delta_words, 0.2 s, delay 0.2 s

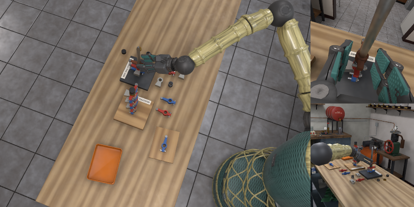R -8 1228 699, -81 50 31, 36 0 93, 47. Camera 1364, 4 93 37, 100 -4 0

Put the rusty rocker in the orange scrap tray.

R left 25 away 12 tipaway 0
